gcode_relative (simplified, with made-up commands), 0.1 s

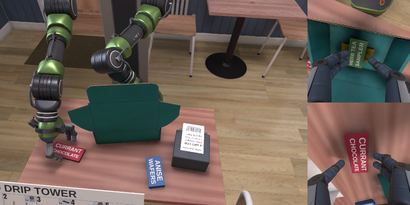R 636 -222 36, 4 13 -99, -94 34 0, 66, tips 0 -42 146, 12 41 147, -12 41 147. L 521 7 90, 1 -9 -100, -9 99 -9, 43, tips 0 30 145, 12 -30 147, -12 -30 147. Base. Camera 1074 34 742, -66 8 -74, 9 100 2

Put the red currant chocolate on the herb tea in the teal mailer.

T1 G91 G1 X0.3 Y-0.2 Z-3.7 A0.0 B0.0 C0.0 S55.6
T2 G91 G1 X0.2 Y5.9 Z4.5 A-2.7 B-0.3 C3.2 S38.2
T2 M100 (thumb) 0.0 -1.3 -0.4
T2 M100 (index) 0.0 1.9 0.0
T2 M100 (middle) 0.0 1.9 0.0
